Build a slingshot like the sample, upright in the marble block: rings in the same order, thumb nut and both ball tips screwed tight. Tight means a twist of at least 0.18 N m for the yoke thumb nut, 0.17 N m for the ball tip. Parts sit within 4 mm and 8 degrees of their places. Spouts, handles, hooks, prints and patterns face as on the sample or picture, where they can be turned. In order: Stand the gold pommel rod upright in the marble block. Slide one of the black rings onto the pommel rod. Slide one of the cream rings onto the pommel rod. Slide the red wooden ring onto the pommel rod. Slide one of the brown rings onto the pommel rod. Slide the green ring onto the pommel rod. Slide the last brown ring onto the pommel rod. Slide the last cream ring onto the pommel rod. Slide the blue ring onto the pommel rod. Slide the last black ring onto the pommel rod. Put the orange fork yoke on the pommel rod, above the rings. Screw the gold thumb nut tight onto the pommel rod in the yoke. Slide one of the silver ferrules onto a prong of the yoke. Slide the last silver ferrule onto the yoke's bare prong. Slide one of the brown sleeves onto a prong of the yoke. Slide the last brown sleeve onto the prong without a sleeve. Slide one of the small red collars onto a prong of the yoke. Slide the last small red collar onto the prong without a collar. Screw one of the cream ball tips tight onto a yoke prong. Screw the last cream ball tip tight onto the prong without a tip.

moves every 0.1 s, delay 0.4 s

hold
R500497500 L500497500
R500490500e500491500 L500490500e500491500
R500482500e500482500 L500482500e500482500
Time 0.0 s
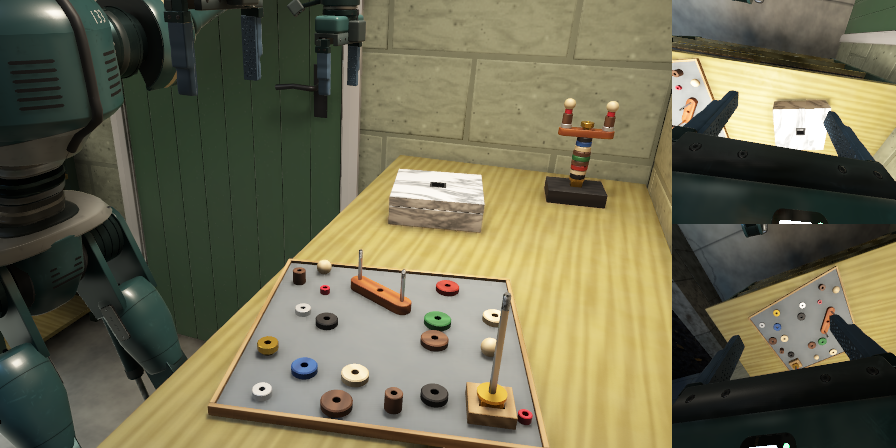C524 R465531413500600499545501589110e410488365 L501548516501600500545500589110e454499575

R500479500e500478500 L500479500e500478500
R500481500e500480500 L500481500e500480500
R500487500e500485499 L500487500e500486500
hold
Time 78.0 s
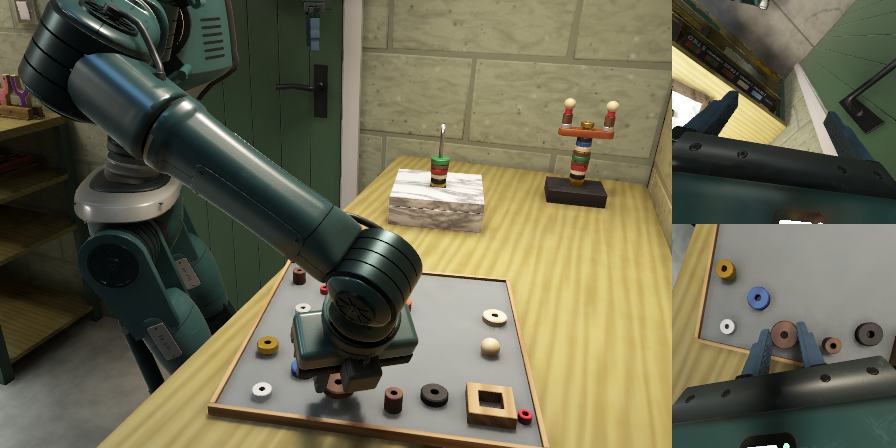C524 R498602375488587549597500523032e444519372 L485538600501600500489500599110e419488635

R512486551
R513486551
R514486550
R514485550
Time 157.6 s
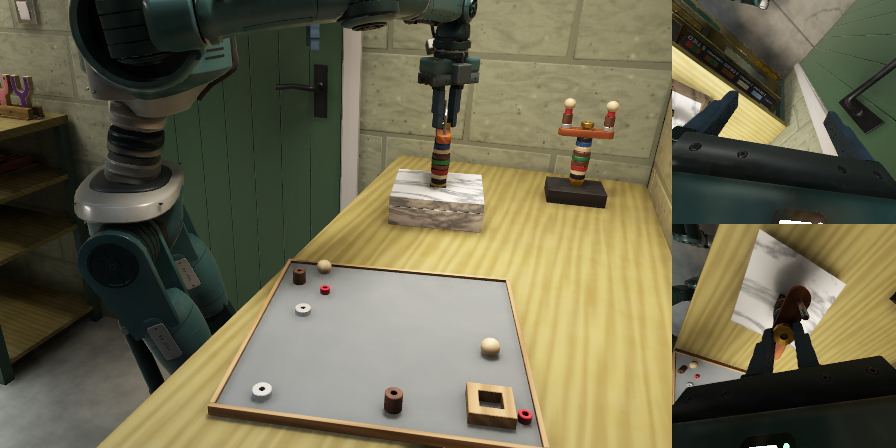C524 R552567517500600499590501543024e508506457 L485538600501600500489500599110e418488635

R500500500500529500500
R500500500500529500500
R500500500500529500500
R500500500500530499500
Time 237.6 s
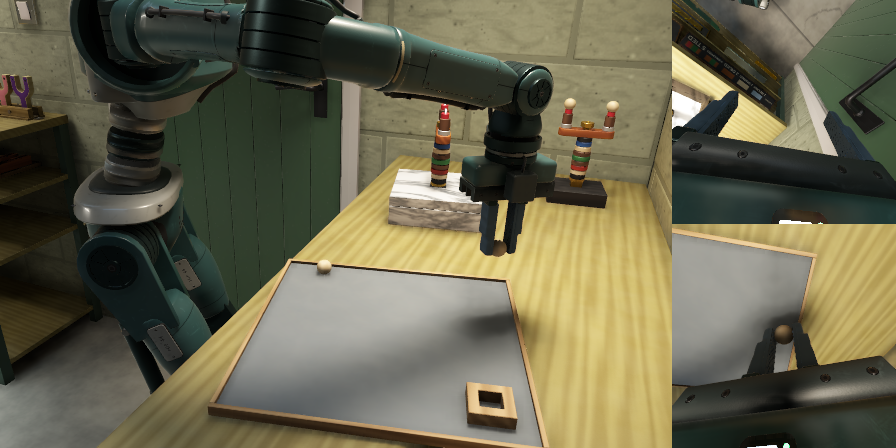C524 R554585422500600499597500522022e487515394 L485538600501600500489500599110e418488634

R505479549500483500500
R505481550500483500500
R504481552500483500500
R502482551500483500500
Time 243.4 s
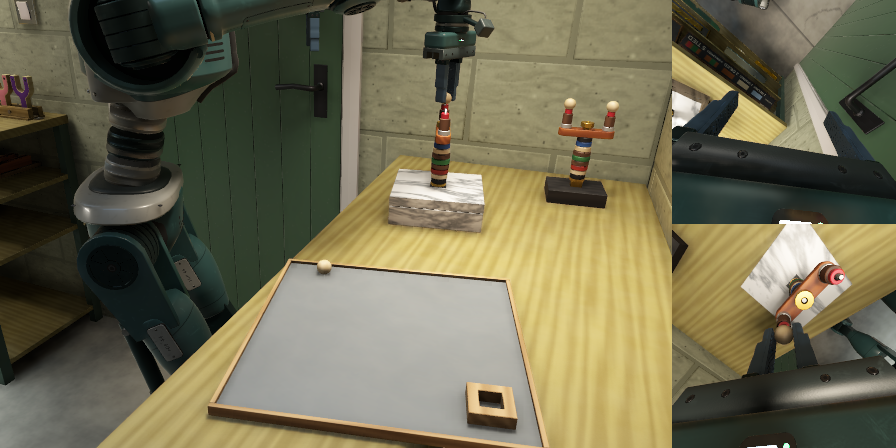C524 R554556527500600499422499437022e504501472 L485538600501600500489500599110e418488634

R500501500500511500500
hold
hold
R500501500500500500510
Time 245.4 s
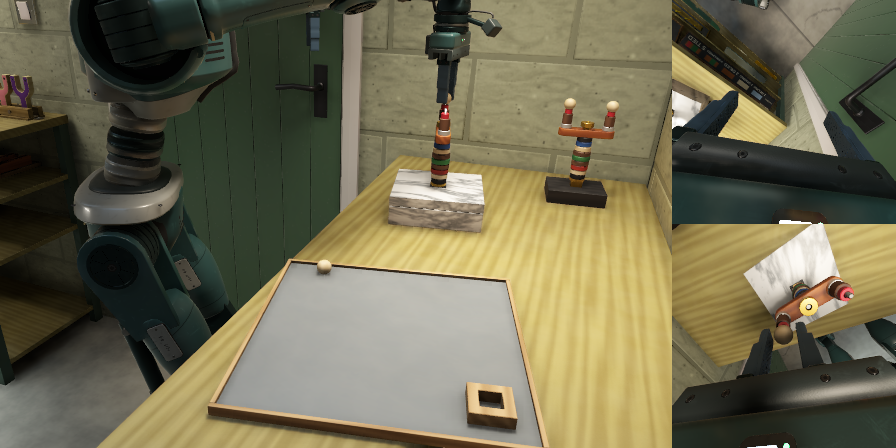C524 R554556527500600499460499408030e504501472 L485538600501600500489500599110e418488634

R500500500500444500500
R500500500500444500500
R500500500500445500500
R500500500500445500500
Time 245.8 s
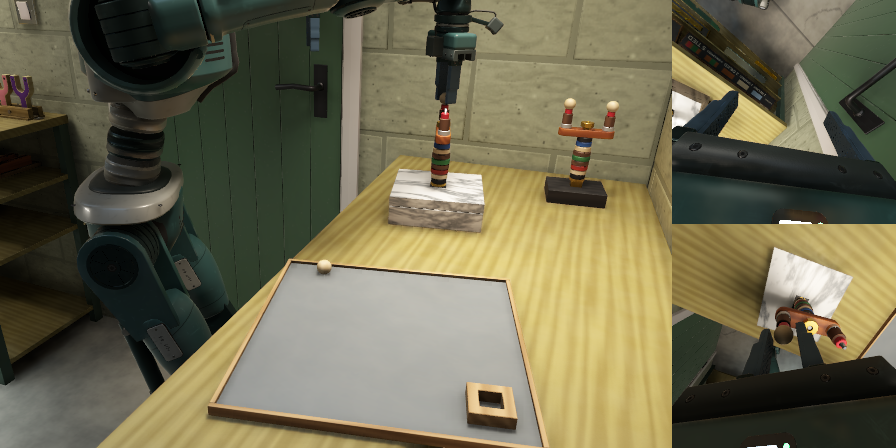C524 R554556527500600499541499409030e505503471 L485538600501600500489500599110e418488634

R500500500500444500500
R500500500500444500500
R500500500500445500500
R500500500500444500500
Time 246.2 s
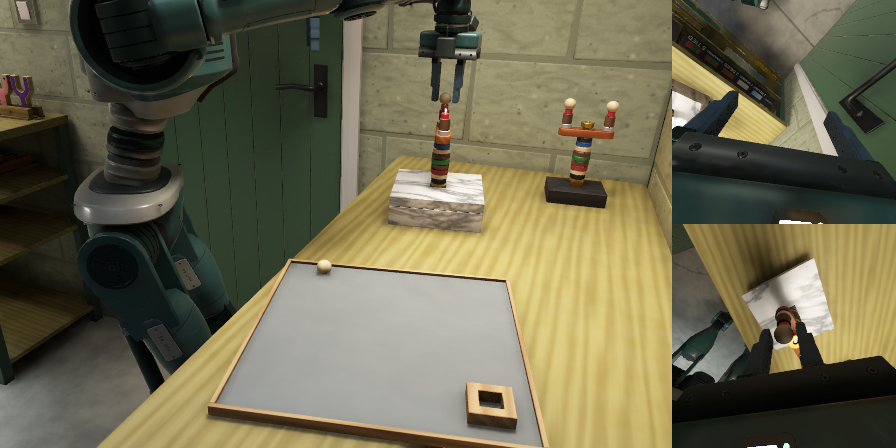C524 R554556527500600499595500468030e505504471 L485538600501600500489500599110e418488634

R500500500500445500500
R500500500500445500500
R500500500500444500500
R500501500500444500500
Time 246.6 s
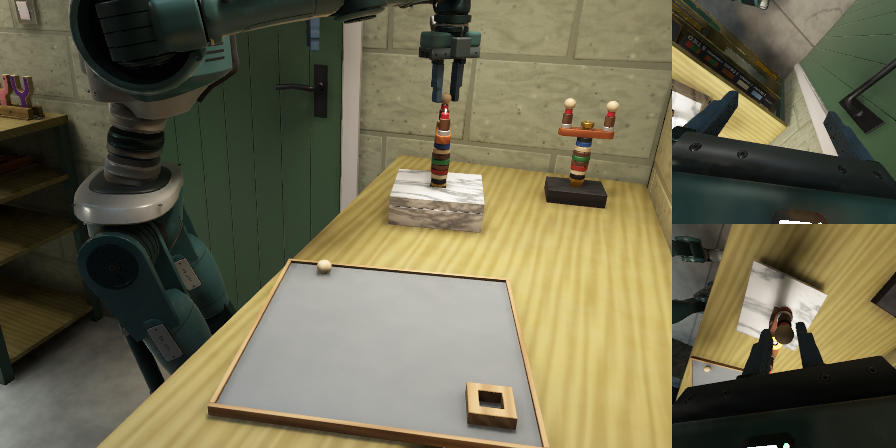C524 R554556527500600499587500549030e505505471 L485538600501600500489500599110e418488634

R500501500500445500500
R500500500500448500469
R500499500500467500500
R500500500500488500500
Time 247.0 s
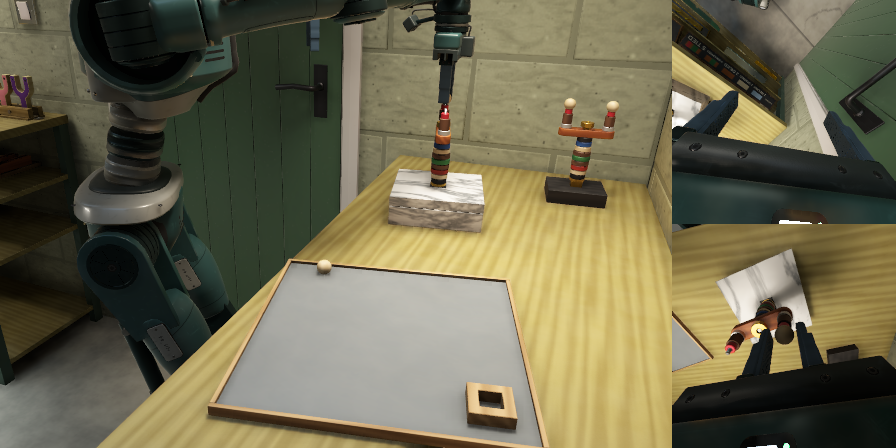C524 R554556527500600499522501597030e505506471 L485538600501600500489500599110e418488634

R500500500
R500500500500504500500
R500500500500523500500
R500500500500544500500
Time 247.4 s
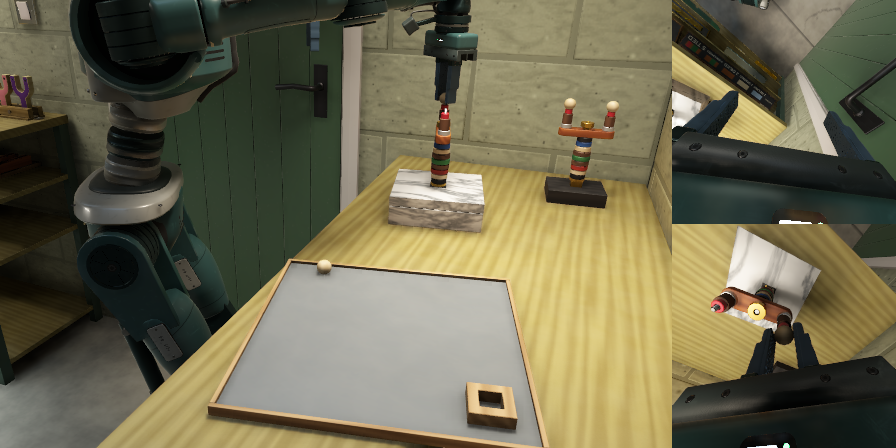C524 R554556527500600499455501589023e505506471 L485538600501600500489500599110e418488634

R500500500500555500500
R500500500500556500500
R500500500500556500500
R500500500500556500500e499495501
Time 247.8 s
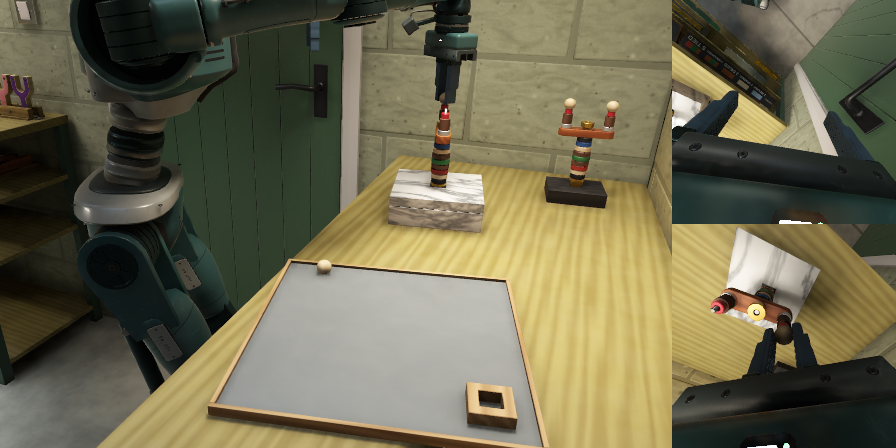C524 R554556527500600499466501594022e505506471 L485538600501600500489500599110e418488634

R500500500500556500500
R500500500500555500500
R500500500500555500500
R500500500500556500500
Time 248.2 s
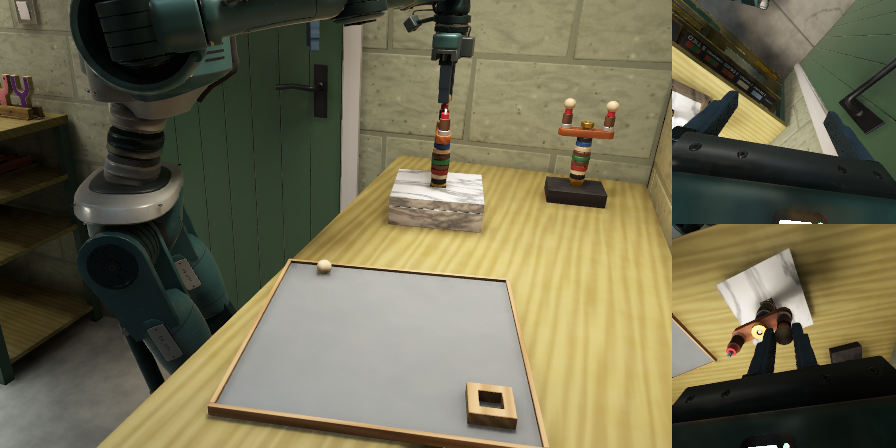C524 R554556527500600499546500589022e505506471 L485538600501600500489500599110e418488634

R500500500500556500500
R500500500500556500500
R500500500500556500500
R500500500500557500500
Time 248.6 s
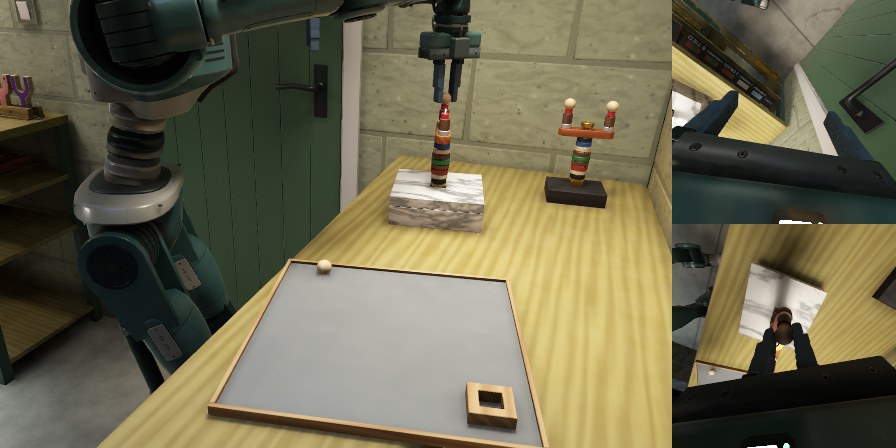C524 R554557527500600499597500525022e505504471 L485538600501600500489500599110e418488634

R500500500500556500500
R500500500500555500500
R500500500500556500500
R500500500500556500500
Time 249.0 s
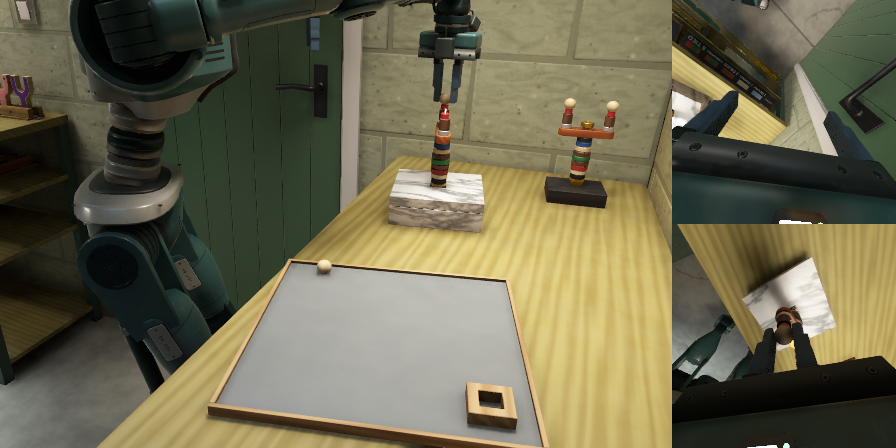C524 R554557527500600499584499445022e505504471 L485538600501600500489500599110e418488634

R500500500500556500500
R500500500500556500500
R500500500500555500500e498495499
R500500500500556500500
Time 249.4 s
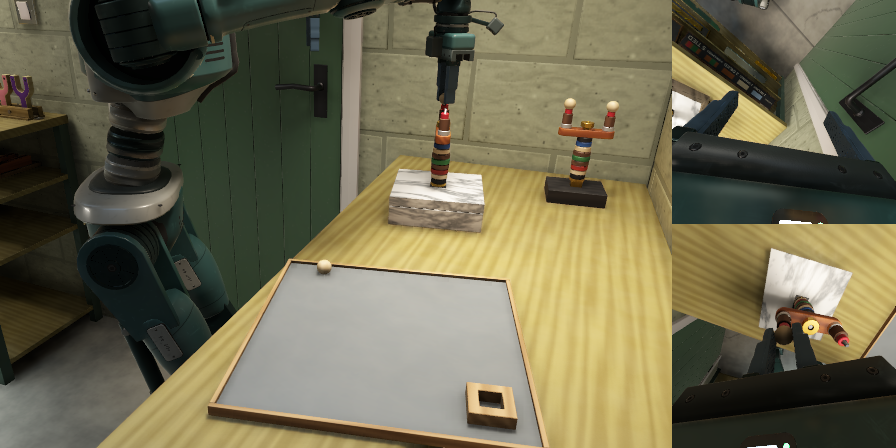C524 R554557527500600499515499401022e505503472 L485538600501600500489500599110e418488634

R500500500500556500500
R500500500500556499500
R500500500500556499500
R500500500500552500500
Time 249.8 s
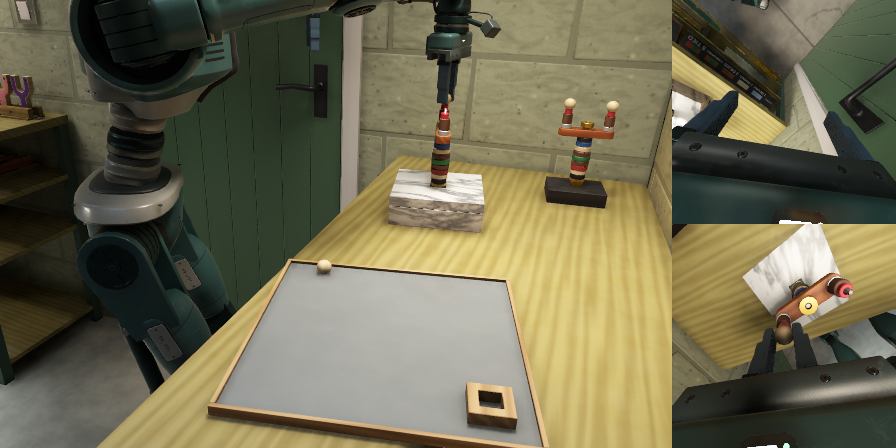C524 R554557527500600499437499422022e504502472 L485538600501600500489500599110e418488634

R500500500500533500500
R500500500500512500500
hold
hold
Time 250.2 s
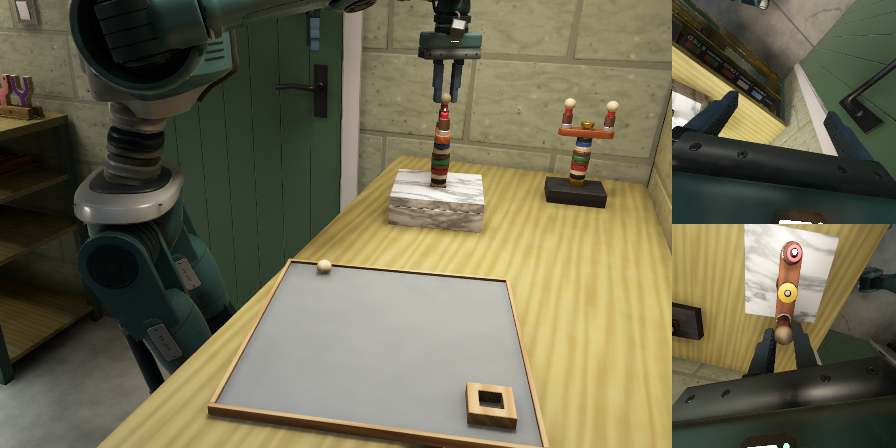C524 R554557527500600499400500494022e504501472 L485538600501600500489500599110e418488635

R500500500500500500510
R500500500500500500508
hold
hold
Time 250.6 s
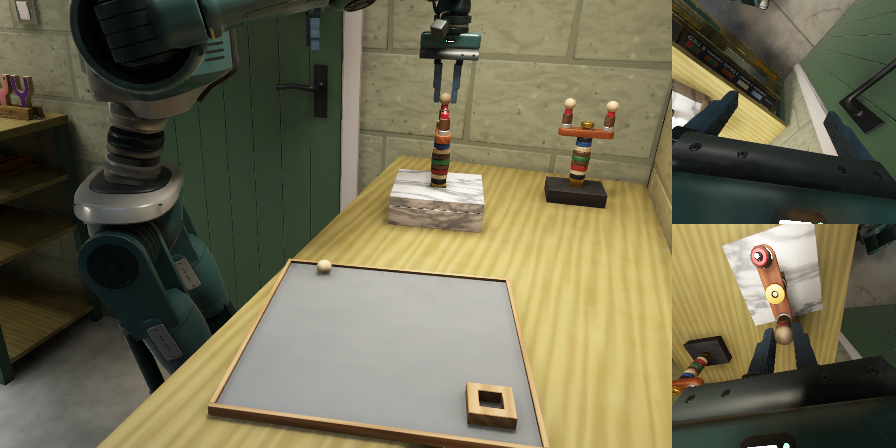C524 R554557527500600499403500524022e504500472 L485538600501600500489500599110e418488635

R500500500500496500500
R500500500500477500500
R500500500500456500500
R500500500500446500500
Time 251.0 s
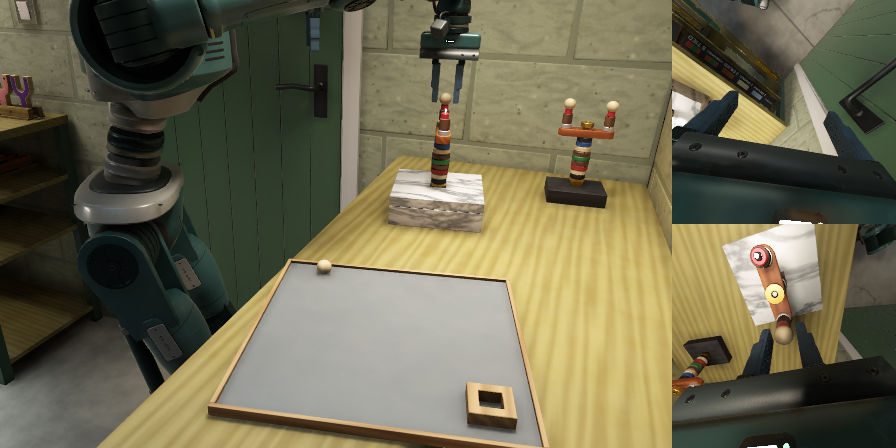C524 R554557527500600499403500524030e504500472 L485538600501600500489500599110e418488635

R500500500500444500500
R500500500500444500500
R500500500500444499500
R500500500500444500500
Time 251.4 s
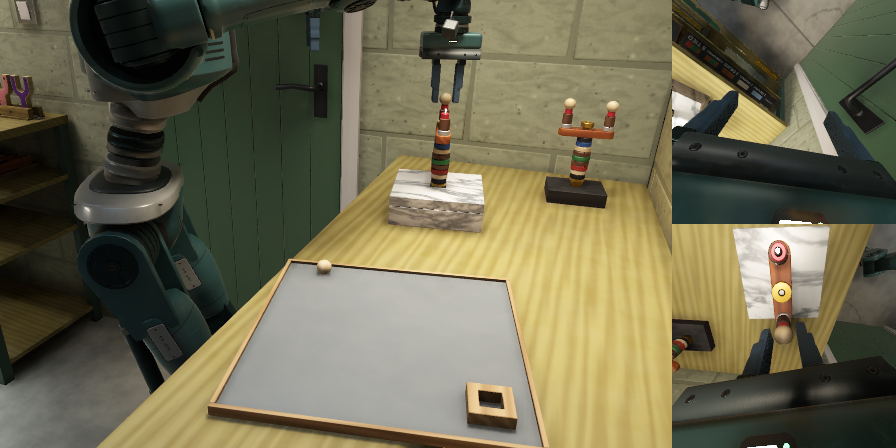C524 R554557527500600499400500490030e504501472 L485538600501600500489500599110e418488635

R500500500500444500500
R500500501500444500500
R500500500500444500500
R500501500500444500500
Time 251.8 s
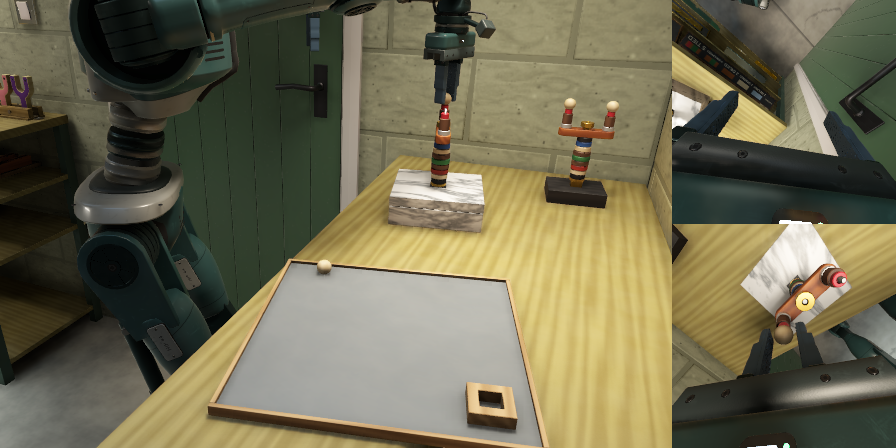C524 R554557527500600499440499420030e504502471 L485538600501600500489500599110e418488635

R500501500500444500500
R500500500500444500500
R500500500500444500500
R500500500500444500500
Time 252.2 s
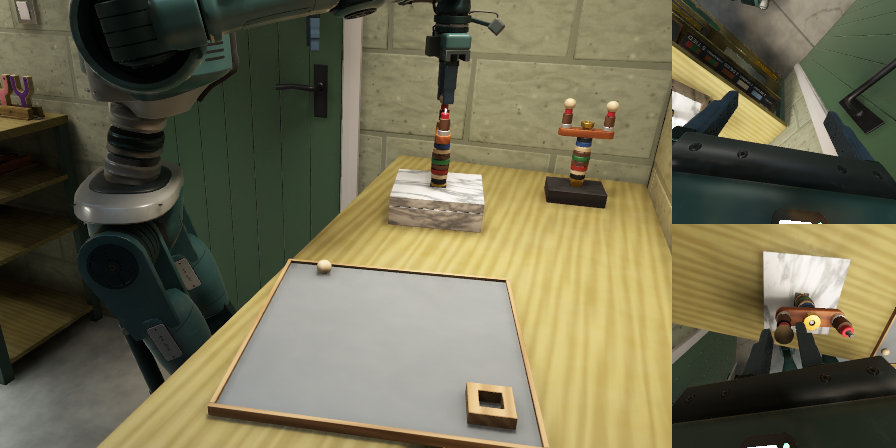C524 R554557527500600499519499402030e505503471 L485538600501600500489500599110e418488635

R500500500500444500500
R500500500500445500500
R500500500500444500500
R500500500500444500500
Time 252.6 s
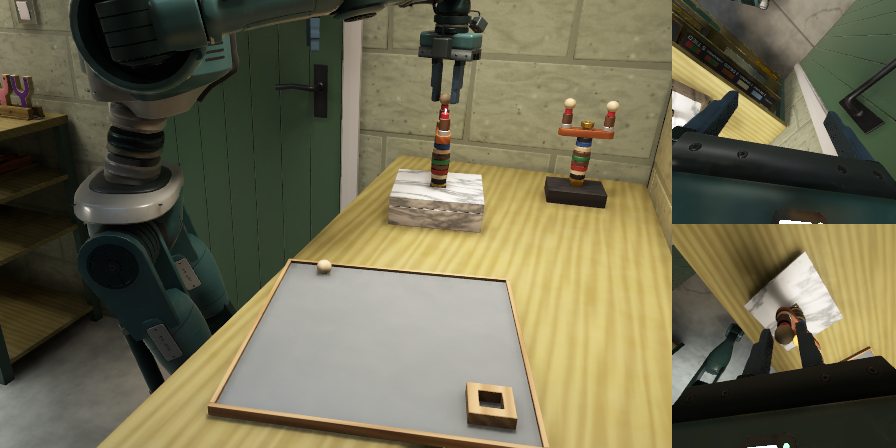C524 R554557527500600499586499448030e505504471 L485538600501600500489500599110e418488635

R500500499500444500500
R500500500500444500500
R500500500500444500500
R500500500500444500500
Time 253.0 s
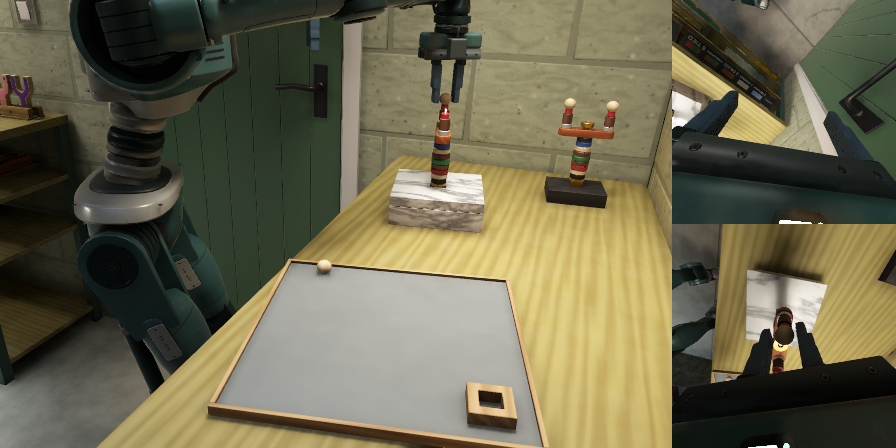C524 R554557527500600499596500529030e505505471 L485538600501600500489500599110e418488635

R500500500500445500500
R500500500500444500500
R500500500500448500470
R500500500500467500500
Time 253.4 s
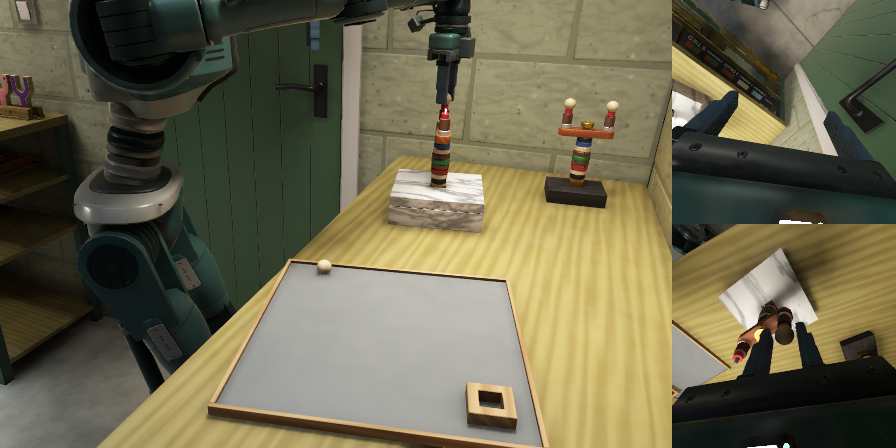C524 R554557527500600499542501591030e505506471 L485538600501600500489500599110e418488635

hold
hold
R500500500500500500500
hold
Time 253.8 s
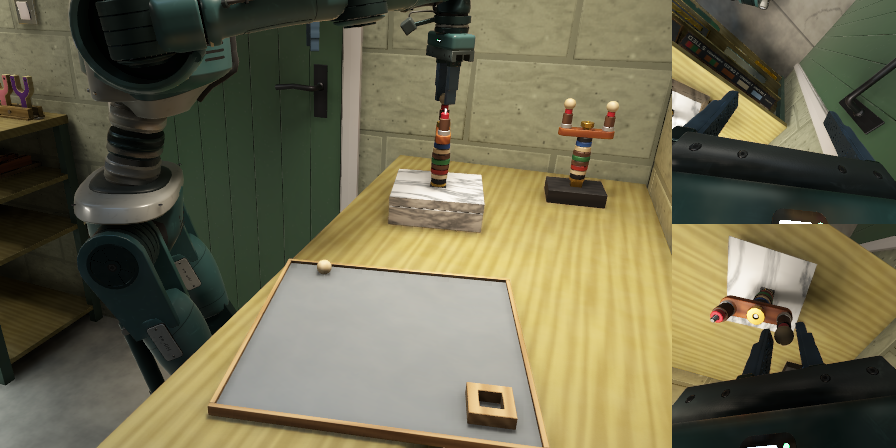C524 R554557527500600499464501593030e506507471 L485538600501600500489500599110e418488635

hold
hold
R500500500500504500500
R500500500500523500500
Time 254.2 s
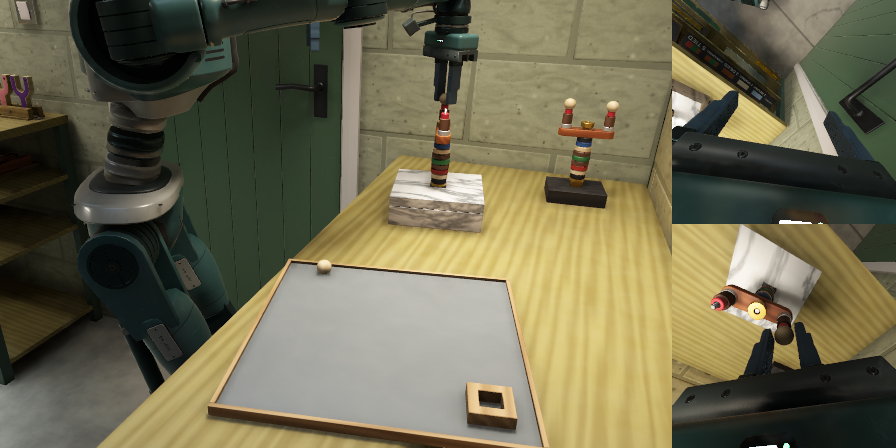C524 R554557527500600499454501589024e506507471 L485538600501600500489500599110e418488635

R500500500500544500500
R500500500500554500500e499495501
R500500500500556500500
R500500500500556500500
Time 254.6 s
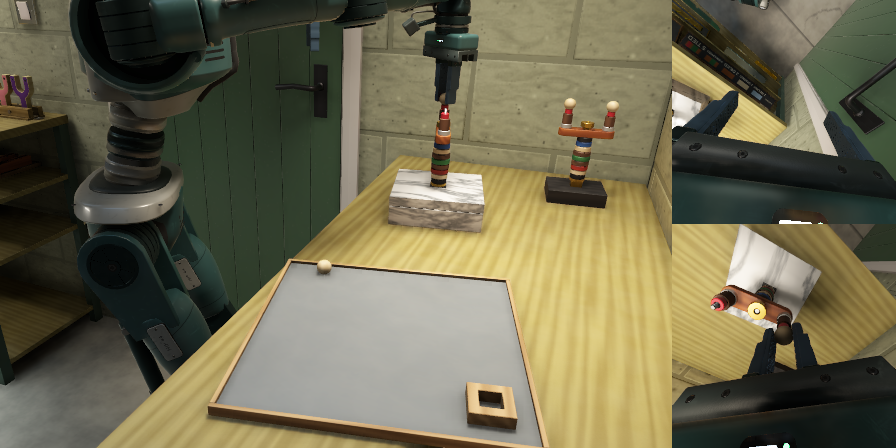C524 R554557527500600499456501590022e506507471 L485538600501600500489500599110e418488635

R500500500500556500500
R500500500500556500500
R500500500500556500500
R500500499500556500500
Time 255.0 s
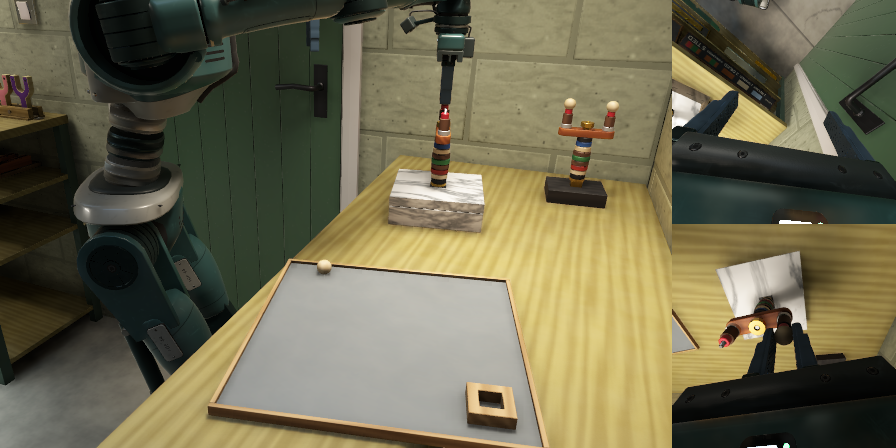C524 R554557527500600499527501596022e505505471 L485538600501600500489500599110e418488634

R500500499500557500500
R500500500500556500500
R500500500500555500500
R500500500500556500500
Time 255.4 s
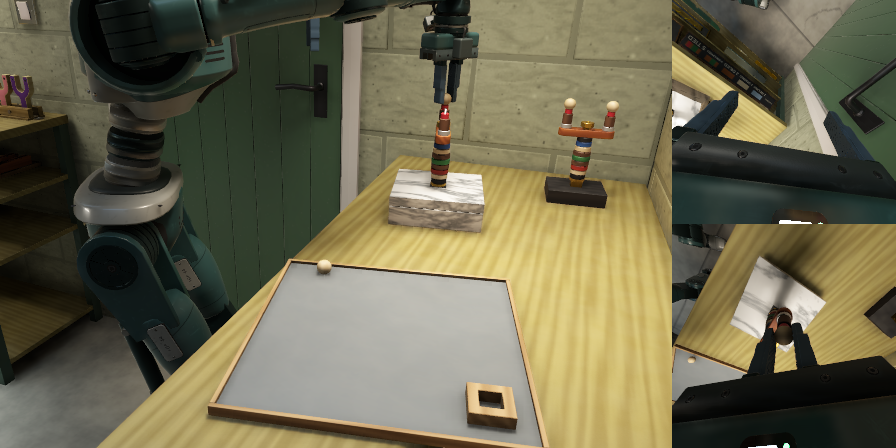C524 R554557527500600499589500545022e505505471 L485538600501600500489500599110e418488634

R500500500500556500500
R500500500500557500500
R500500500500556500500
R500500500500556500500
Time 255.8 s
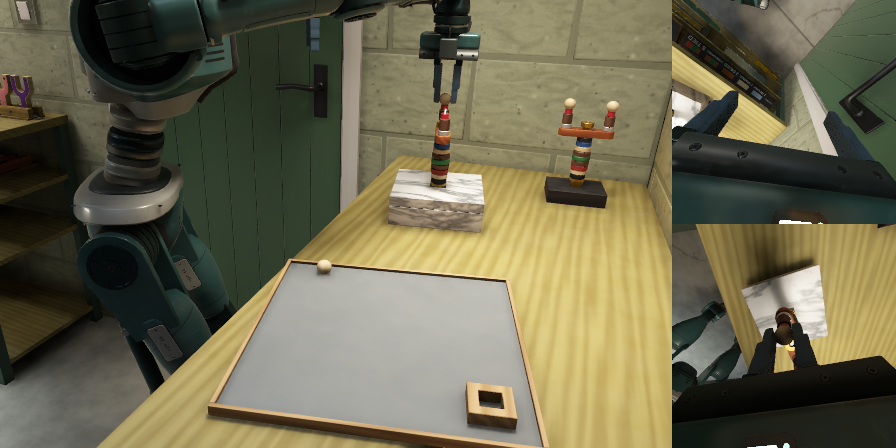C524 R554557527500600499593499464022e505504471 L485538600501600500489500599110e418488634

R500500500500556500500
R500500500500556500500
R500500500500556500500e498494501
R500500500500556500500
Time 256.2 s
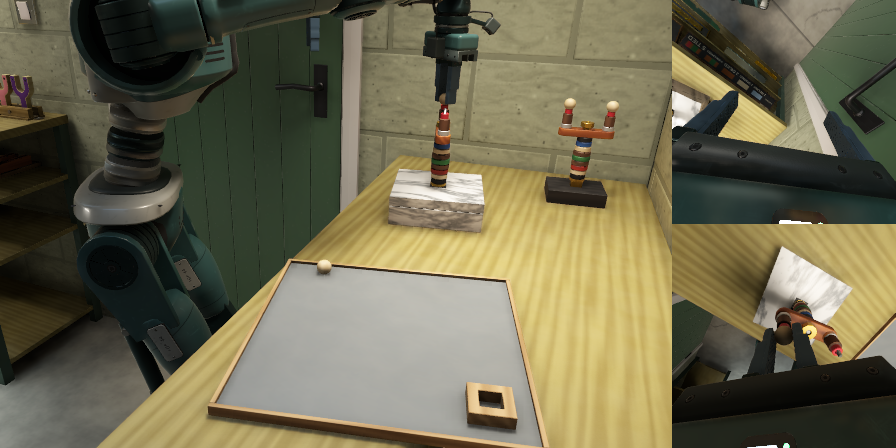C524 R554557527500600499536499407022e505503471 L485538600501600500489500599110e418488634

R500500500500556500500
R500500500500556500500
R500500500500556500500
R500500500500556500500
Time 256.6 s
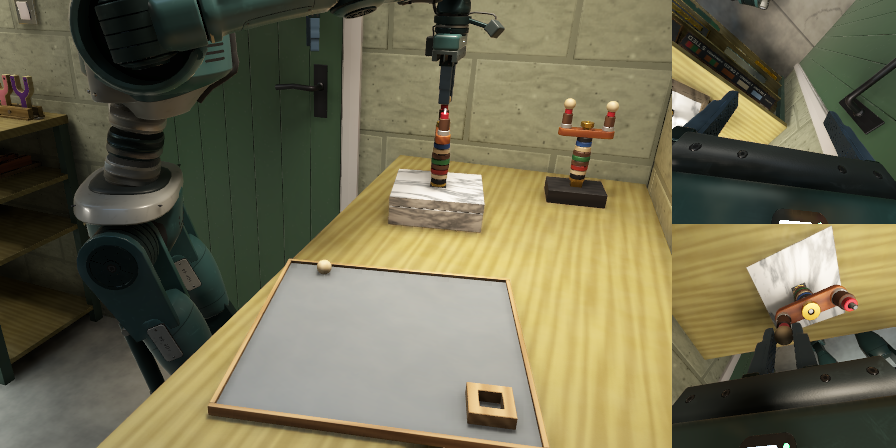C524 R554557527500600499455499411022e504502472 L485538600501600500489500599110e418488634

R500500500500552500500
R500500500500533500500
hold
hold
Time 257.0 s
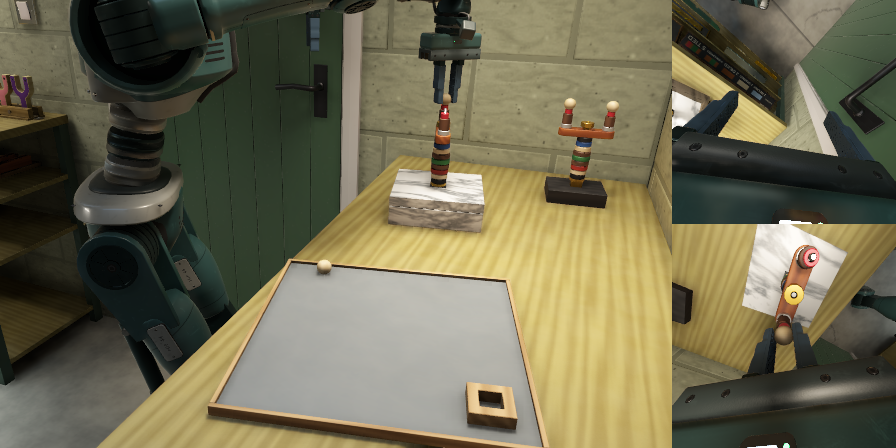C524 R554557527500600499403499474022e504501472 L485538600501600500489500599110e418488634

hold
R500500500500500500510
R500500500500500500508
hold
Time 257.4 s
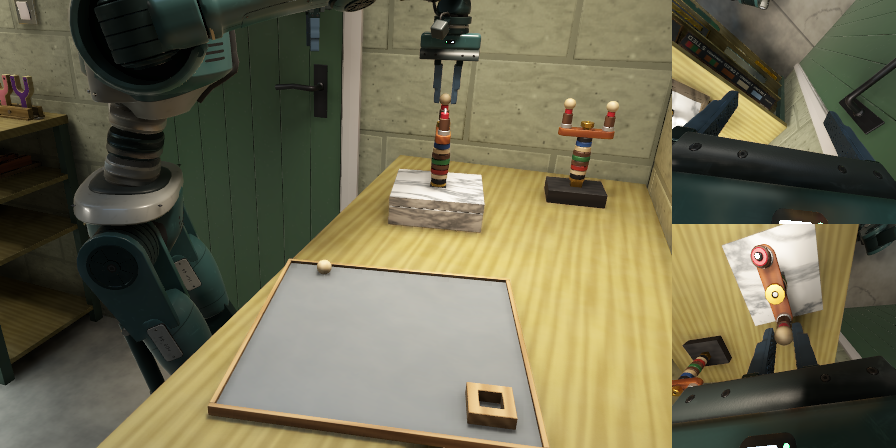C524 R554557527500600499403500523022e504500472 L485538600501600500489500599110e418488634

hold
R500500500500488500500
R500500500500466500500
R500500500500450500500
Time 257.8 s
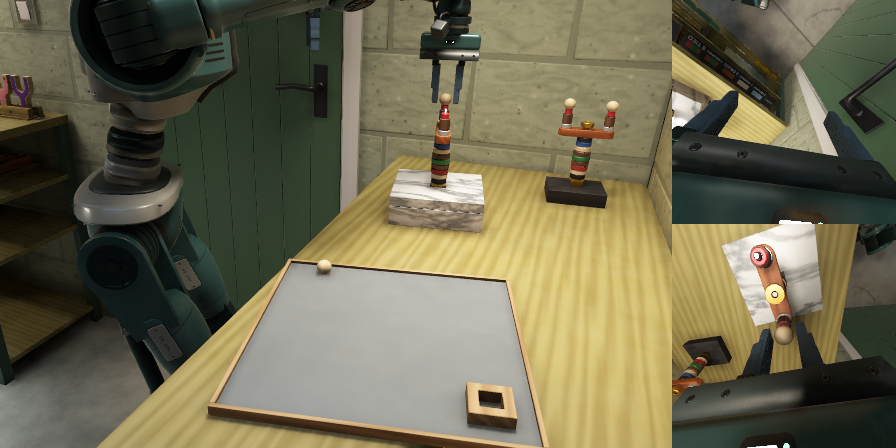C524 R554557527500600499403500523030e504500472 L485538600501600500489500599110e418488634

R500500500500445500500
R500500500500444499500
R500500500500444500500
R500500500500445500500
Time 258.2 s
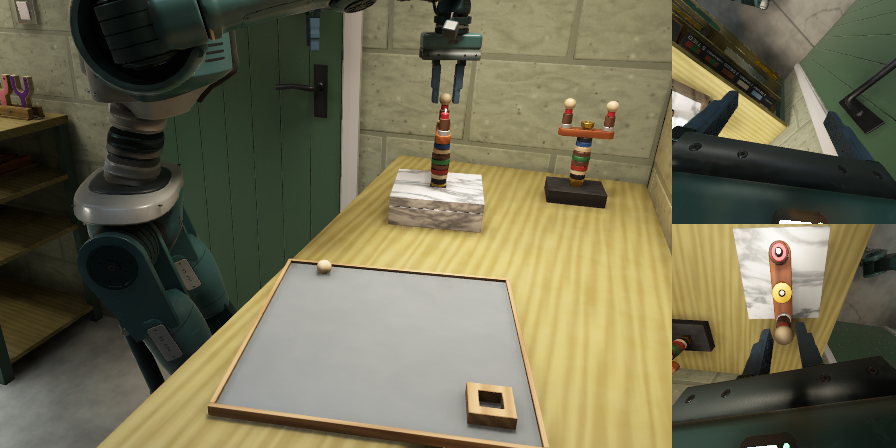C524 R554557527500600499400500491030e504501472 L485538600501600500489500599110e418488634

R500501501500444500500
R500500500500444500500
R500500500500444500500
R500500500500444500500
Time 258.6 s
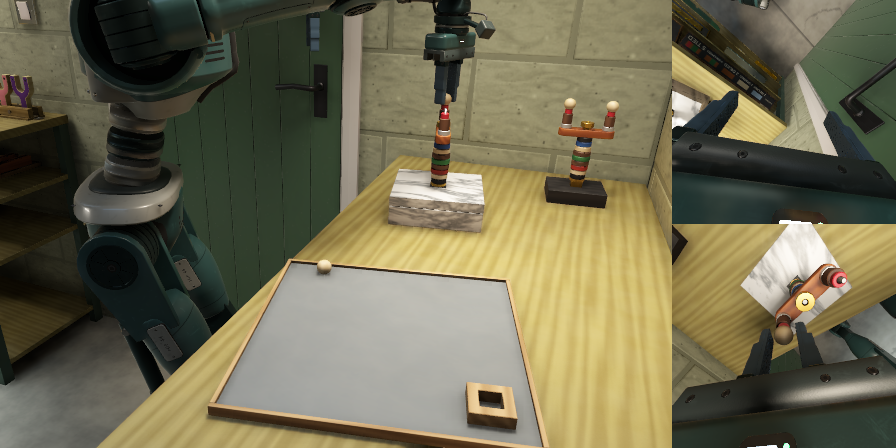C524 R554557527500600499440499420030e504502472 L485538600501600500489500599110e418488634

R500500500500444500500
R500500500500444500500
R500500500500444500500
R500500500500444500500
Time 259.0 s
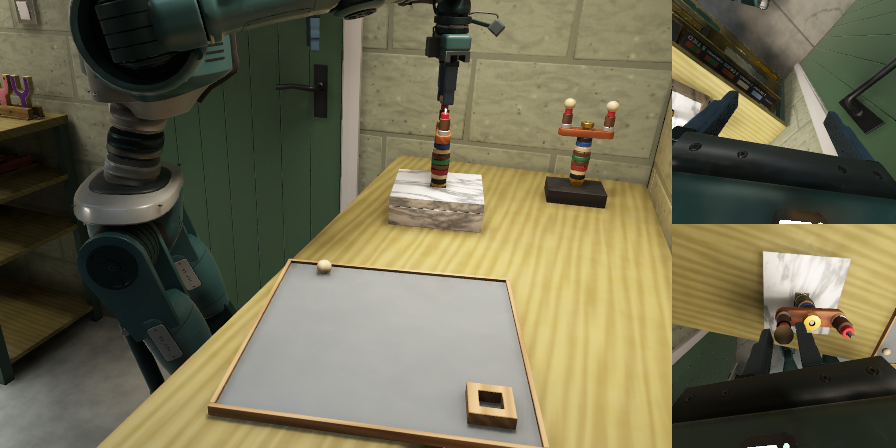C524 R554557527500600499519499402030e505503471 L485538600501600500489500599110e418488634

R500500500500445500500
R500500500500445500500
R500500500500444500500
R500500500500444500500
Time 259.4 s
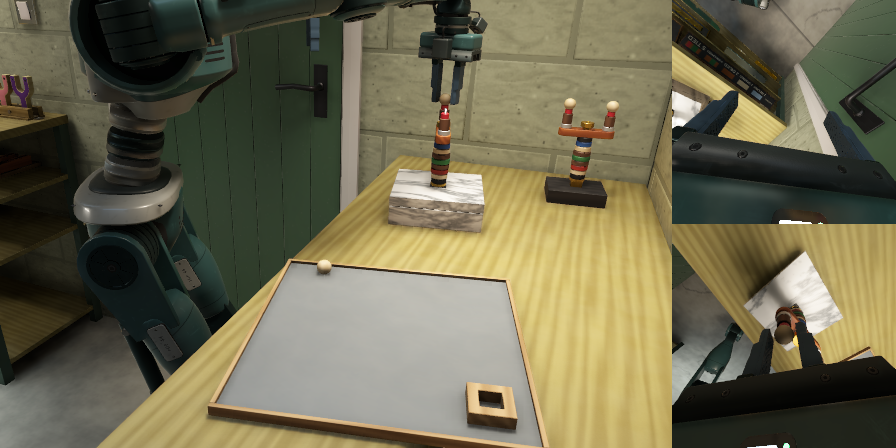C524 R554557527500600499586500449030e505504471 L485538600501600500489500599110e418488634

R500500500500444500500
R500500500500444500500
R500500500500445500500
R500501500500445500500
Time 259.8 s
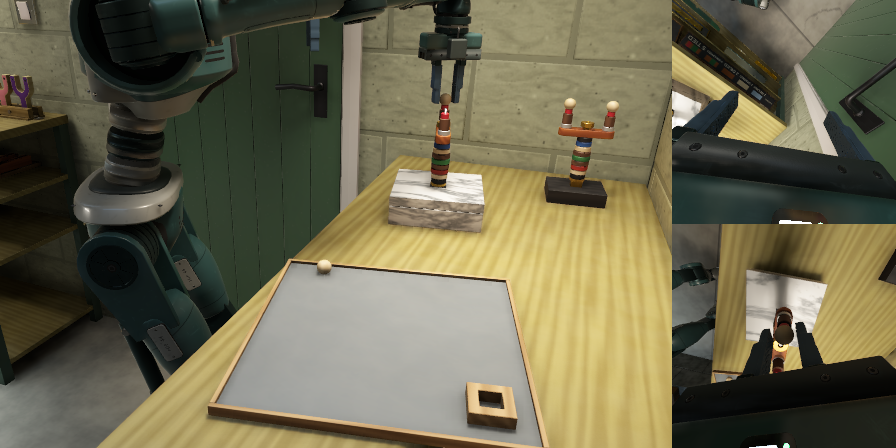C524 R554557527500600499596500528030e505505471 L485538600501600500489500599110e418488634

R500501500500444500500
R500500500500444500500
R500499500500444500500
R500500500500456500500
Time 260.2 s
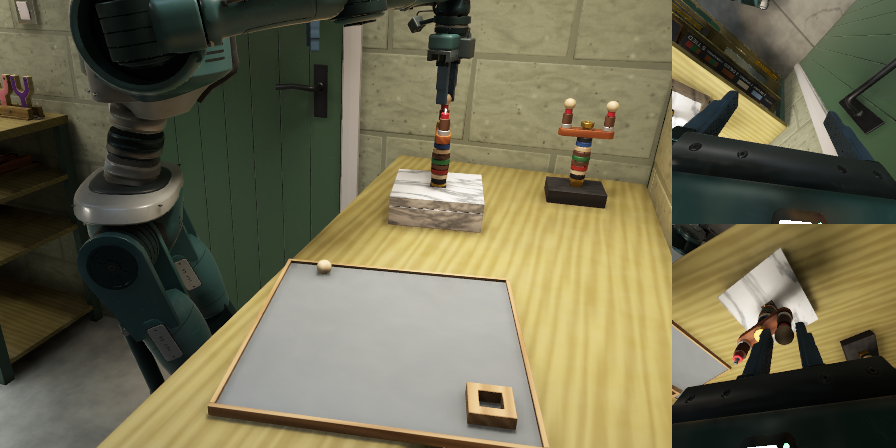C524 R554557527500600499543501590030e505506471 L485538600501600500489500599110e418488634

R500500500500479500500
hold
hold
R500500500500500500470
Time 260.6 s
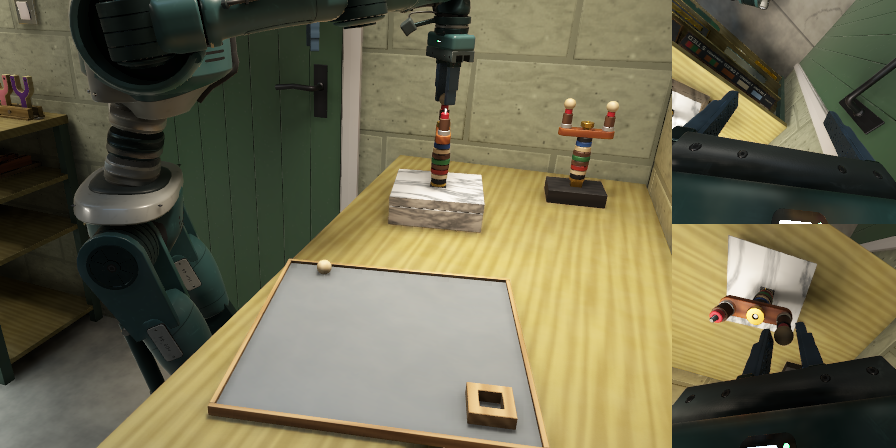C524 R554557527500600499465501593030e505507471 L485538600501600500489500599110e418488634

hold
hold
hold
R500500500500504500500
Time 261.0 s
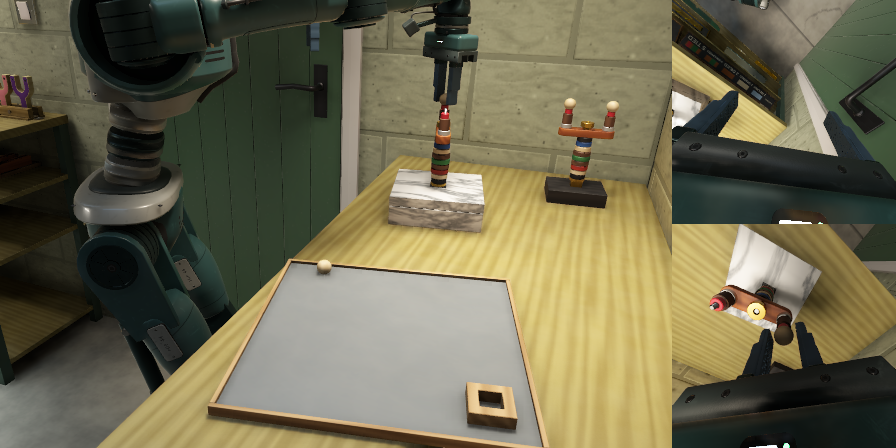C524 R554557527500600499455501589030e505507471 L485538600501600500489500599110e418488634

R500500500500524500500
R500500500500545500500
R500500500500554500500e500495502
R500500500500556500500
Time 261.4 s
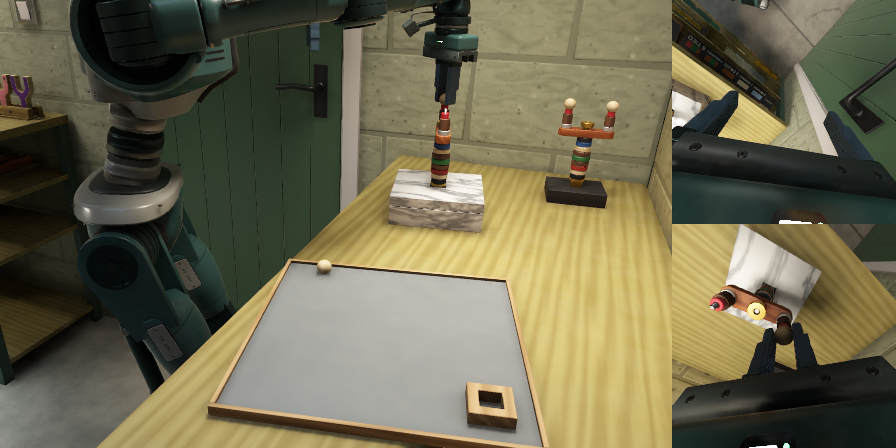C524 R554557527500600499455501589022e505507471 L485538600501600500489500599110e418488634

R500500500500556500500
R500500499500556500500
R500500499500556500500
R500500500500555500500
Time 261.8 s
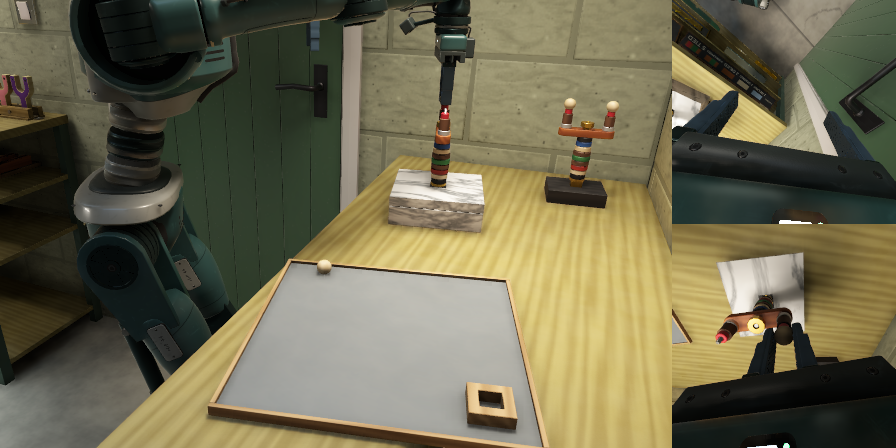C524 R554557527500600499518501598022e505506471 L485538600501600500489500599110e418488634

R500500500500545500500
R500500500500534500500
R500500500500523500500
R500500500500514500500
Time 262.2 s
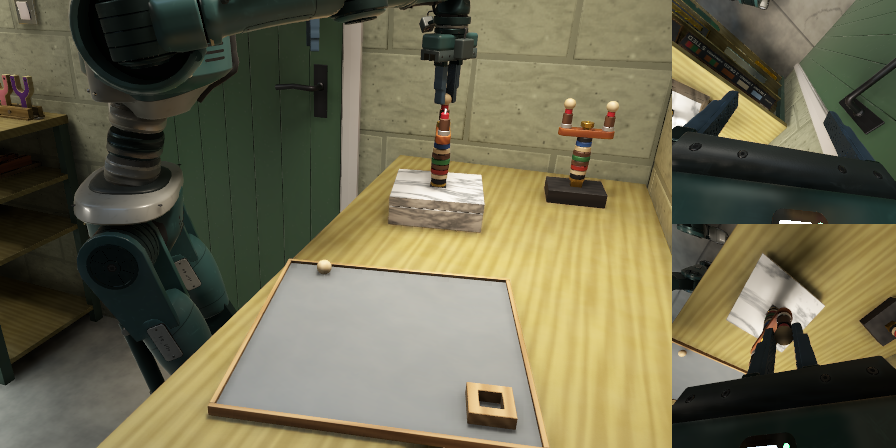C524 R554557527501600499585500553022e505505471 L485538600501600500489500599110e418488634

R500500500500510500500
R500500500500510500500
R500500500500510500500
R500500500500511500500
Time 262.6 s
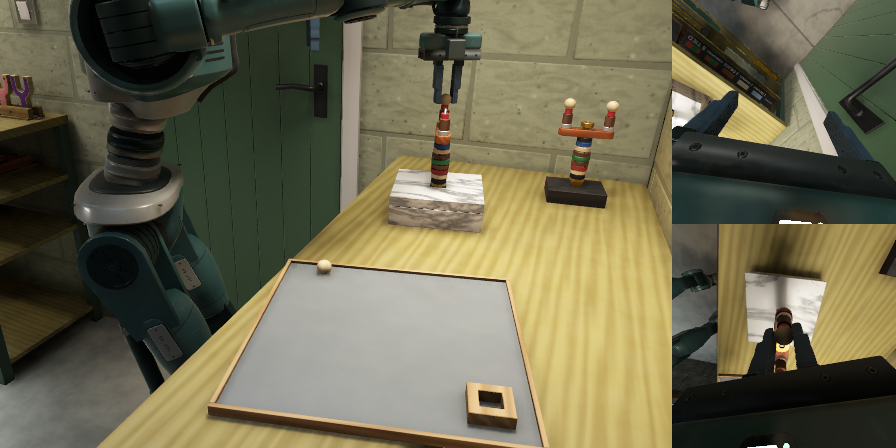C524 R554557527501600499599499510022e505505471 L485538600501600500489500599110e418488634

R500500500500518500500
R500500500500524500500
R500500500500520500500
R500500500500496500500
